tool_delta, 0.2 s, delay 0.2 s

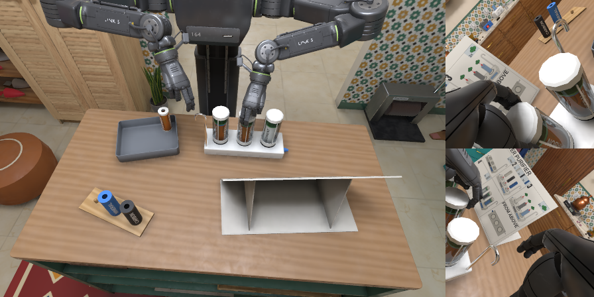R -109 527 574, 0 100 0, 52 1 -86, 74, tips 13 -4 105, 20 82 106, 5 83 105, -8 33 56, -18 32 50. L 91 606 584, 0 100 2, 33 -2 94, 49, tips 12 -9 105, 20 -71 105, 5 -71 105, -8 -34 48, -18 -34 44. Base. Camera 775, 1 80 59, 100 -2 0

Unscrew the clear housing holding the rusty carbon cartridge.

R500500500t500500500i500500500m500500501r500500500l500500500 L500500499502500399485t503470494i499520497m500519495r499499499l500499499 B500500500
